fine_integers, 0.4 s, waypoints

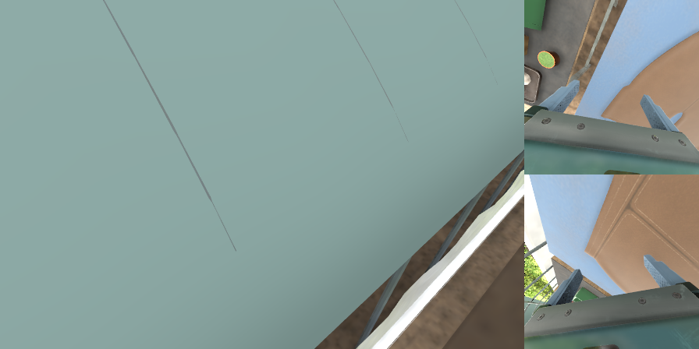R 647 -207 94, 28 48 -83, -77 -40 -50, 110. L 554 152 187, 0 0 -100, 0 -100 0, 110. Base. Camera 968 -1464 1065, -43 62 -66, 81 58 2
64688,-20714,9422,-22309,12296,-235,11000,55399,15214,18741,-31411,-25,-1,11000,0,0,0

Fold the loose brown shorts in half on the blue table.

66933,-15521,9308,-27168,8714,-5080,11000,55386,15202,18721,-31416,-24,2,11000,1,-4,-1
